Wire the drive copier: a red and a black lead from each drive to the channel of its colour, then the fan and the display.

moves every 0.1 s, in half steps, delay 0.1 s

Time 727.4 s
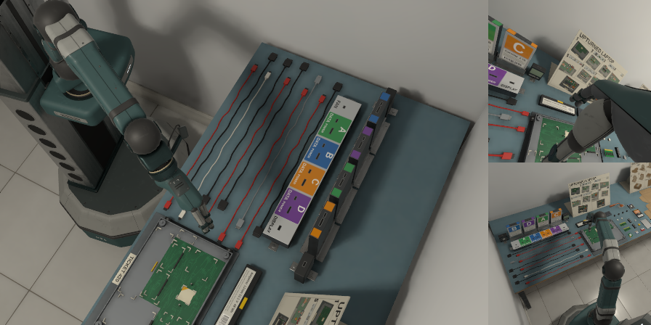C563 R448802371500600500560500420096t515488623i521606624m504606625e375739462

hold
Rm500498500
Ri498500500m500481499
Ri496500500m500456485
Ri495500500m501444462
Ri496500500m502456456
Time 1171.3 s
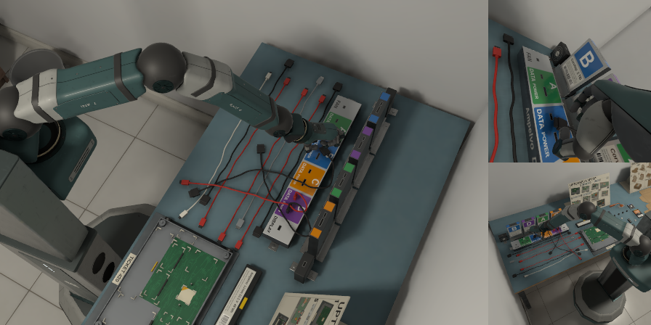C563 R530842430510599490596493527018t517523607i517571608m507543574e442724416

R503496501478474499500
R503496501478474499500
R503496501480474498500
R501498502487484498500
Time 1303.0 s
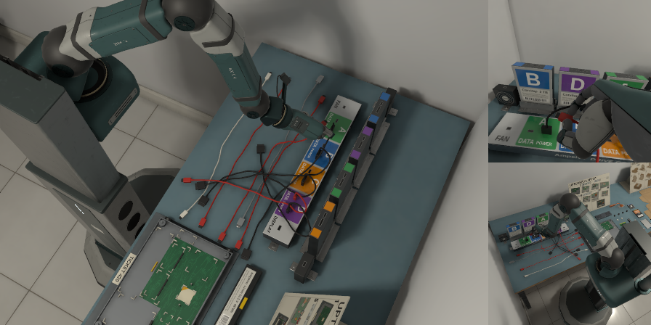C563 R524829437538582543574501432001t519536606i519561607m507544563e454704434

B438499525
R500498500 B435498527
B435498527
B438498525
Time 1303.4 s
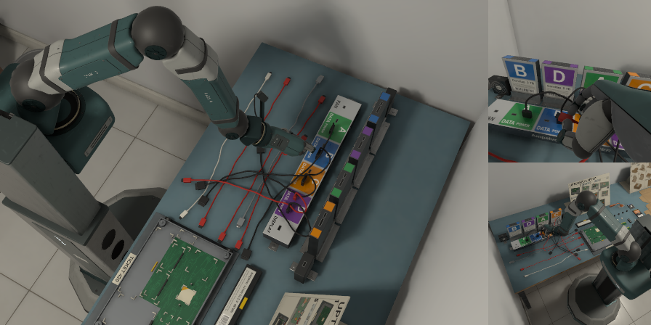C563 R510829425535582546579501439001t519536606i519561607m507544563e441704417

B442499523
B449499520
B458499517
R500502500 B470499513
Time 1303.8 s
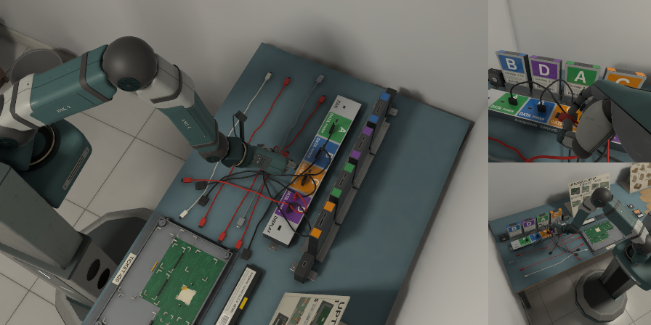C563 R499829414532582548583501444001t519536606i519561607m507544563e430704402

R501502502 B482500507
hold
hold
hold
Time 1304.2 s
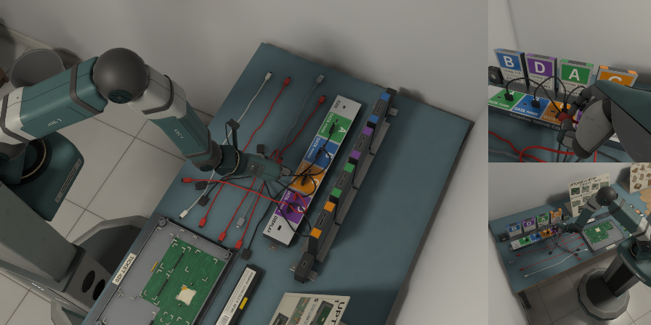C563 R497829412531582548583501444001t519536606i519561607m507544563e429704398

hold
hold
R541484498
R583466499498500501500
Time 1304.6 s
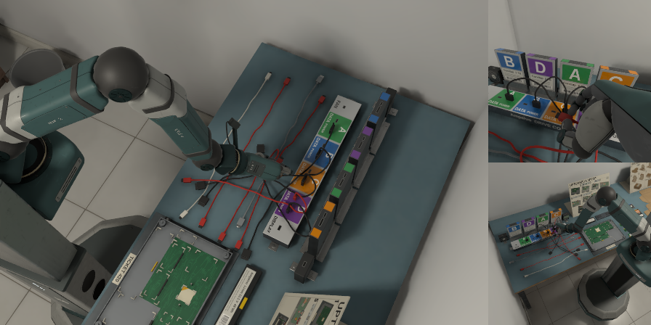C563 R501828412531582548583501444001t519536606i519561607m507544563e429704398

R600456496497500502500
R598452492
R597452490496500500500
R599454489
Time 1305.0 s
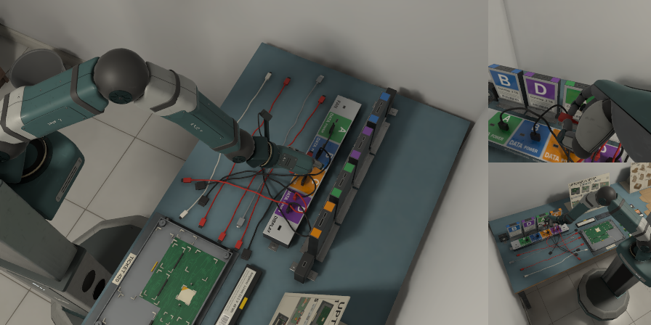C563 R522819411530583547583501445001t519536606i519561607m507544563e429705397

R599462487496500500500
R594472485
R577492484497500499500
R557512486497500499500
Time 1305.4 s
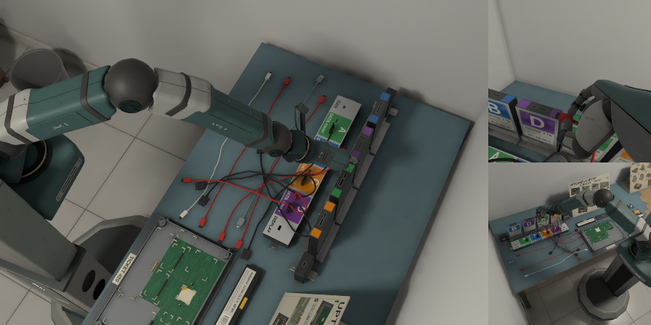C563 R541813408529585545584500445001t519536606i519561607m507544563e433713396

R530528491
R510532497
R499522498
hold
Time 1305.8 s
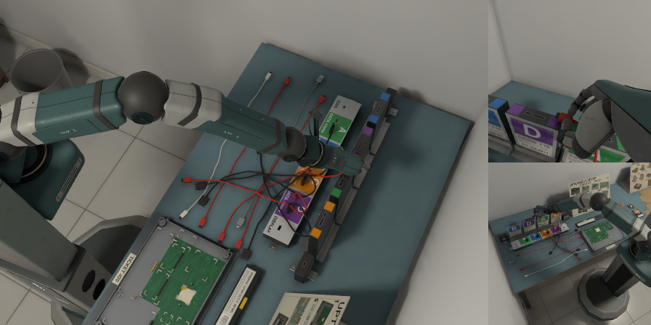C563 R545818407529585544584500445001t519536606i519561607m507544563e435720396

hold
hold
R501506502503502498500t500508496i500492497
R501514502505504497500t500506497i500494498
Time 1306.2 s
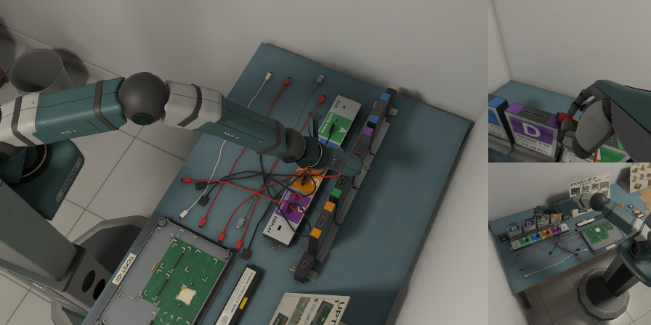C563 R545819407530584545583500444001t519536606i519561607m507544563e436721395

R499512503505506497500t500504498i500495498
R498506501507506496500t500503499i501497499
R498506501505504497500t499502499i500497499
R500508500503504498500t499501499i500498499m500500501
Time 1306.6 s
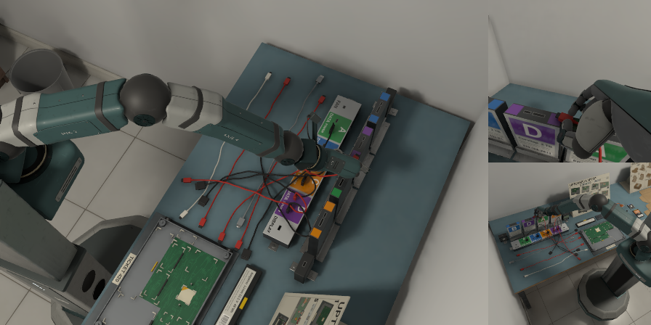C563 R545820408534581547581500441002t518536606i518561607m507544563e436722396

R500510504503502498500m500500502
R500510504i500499500m500500503
R499512503t500501500m500500503
R501510502m500500503
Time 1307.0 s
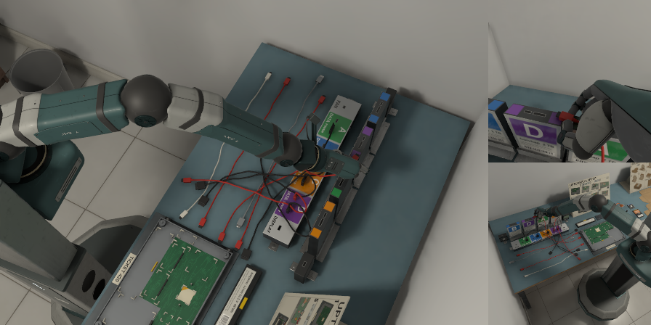C563 R546822408536580548580500441002t518535605i518561607m507544566e436723396

hold
R500506500m500499502
hold
Rm500500502
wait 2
Rt500503499i500498499
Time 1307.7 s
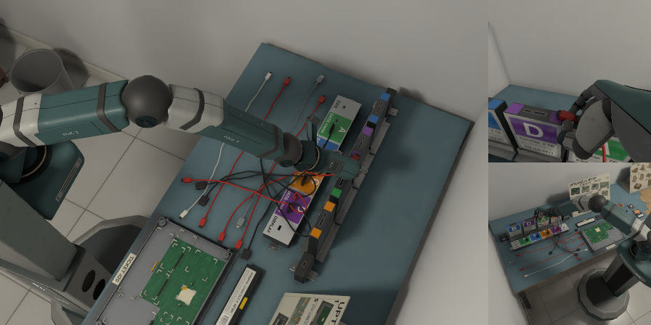C563 R546822408535580548581500441002t518535606i518561607m507544569e436724396

R499502498t500506498i501495498m500500499
Rt500508497i501493497m500500498
Rm500500497
Rt501507497m500500497
Rm500500497
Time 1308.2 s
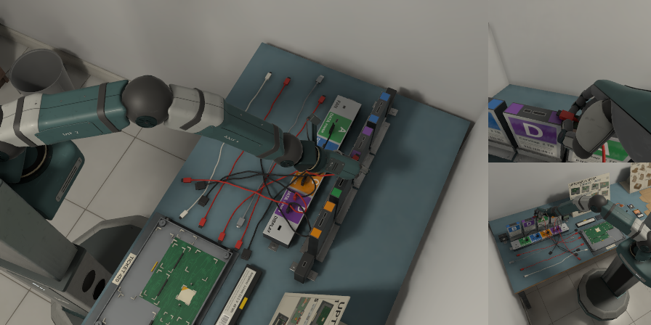C563 R546822408535580548581500441001t518536605i518560607m507544566e436724396

Ri501493497
Rm500501498
R498498501
R497484502
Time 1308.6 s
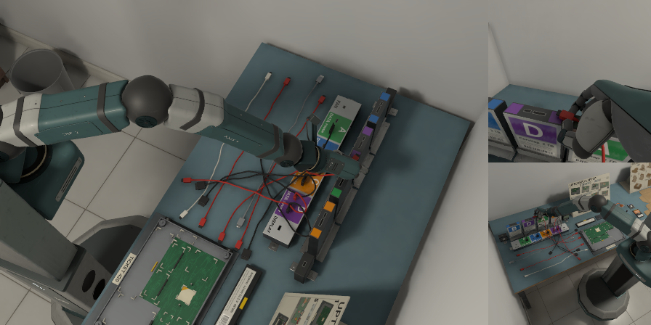C563 R546822408535580548581500441001t518536606i518560607m507545563e436723396

R492466502500498500500
R479450503495494499500
R464446506487488498500
R450456502480482498500
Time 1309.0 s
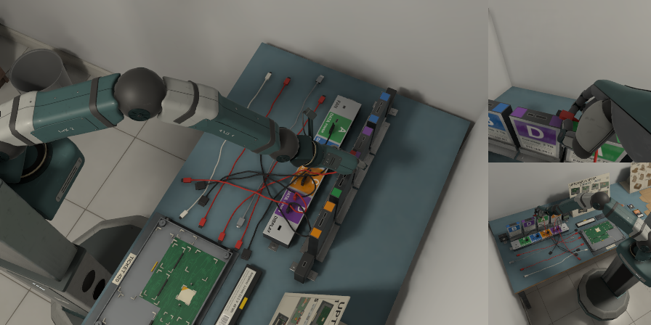C563 R541813409534582545583497444001t518536606i518560607m507545563e433713396

R442470497473478498500
R441478496472476496500
R442482497470476497500
R451488499471476499500
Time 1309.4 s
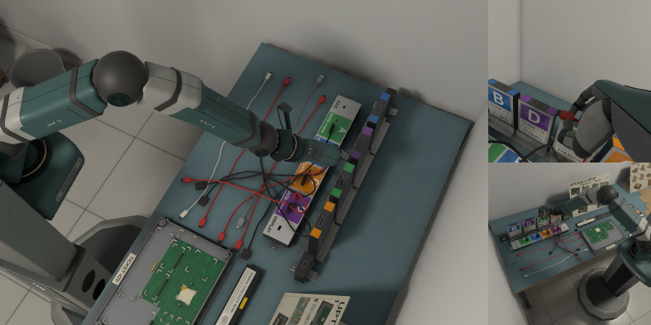C563 R529808407530590533591484461001t518536606i518560607m507545563e427701396

R462490502471476499500
R473492505472476496500
R480496505472476496500
R490498506472476496500
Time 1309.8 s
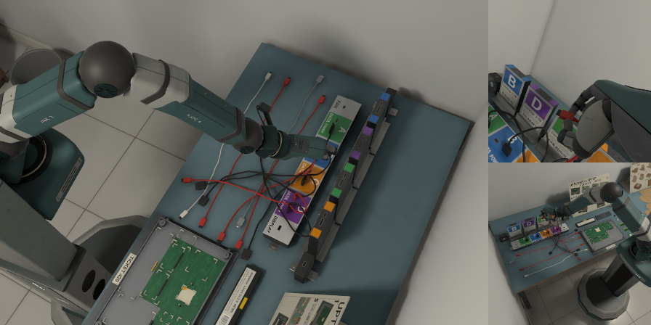C563 R522807407528594518595476482001t518536606i518560607m507545563e424697396

R497500507472476496500
R501500509472476496500
R503500510472476496500
R506500510472476496500
